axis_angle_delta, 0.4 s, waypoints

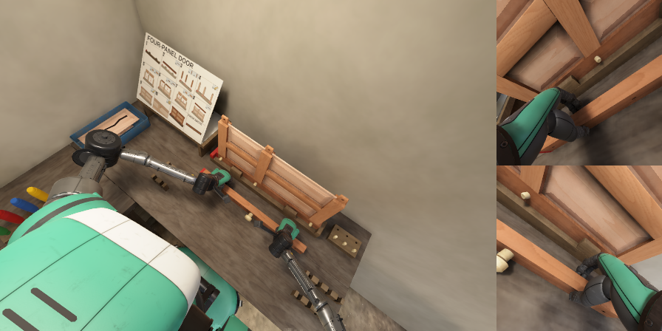R 457 -188 32, 0 0 -100, 100 -2 0, 26, tips 14 26 127, 24 67 125, 6 67 125, -10 43 56, -22 42 51. L 464 127 33, 0 0 -100, -100 1 0, 26, tips 14 -25 127, 23 -66 125, 6 -67 124, -10 -40 59, -21 -40 54. Base. Camera 139 -117 964, 45 21 -87, 59 -80 12

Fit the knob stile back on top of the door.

right position: 0.1 0.2 15.3; rotation: 0.35 -0.90 -0.26 0.3; gripper: 1.1; thumb: 0.0 0.7 -0.1; index: -0.1 -0.4 0.0; middle: 0.0 -0.3 -0.1; ring: 0.0 -0.1 0.0; little: 0.1 -0.1 0.0
left position: -0.1 0.2 15.2; rotation: 0.06 -0.96 -0.28 0.1; gripper: 1.0; thumb: 0.1 -0.9 -0.2; index: 0.0 0.5 -0.1; middle: 0.0 0.3 -0.1; ring: 0.0 0.0 0.0; little: 0.0 0.0 0.0
base: 0.0 0.0 0.0
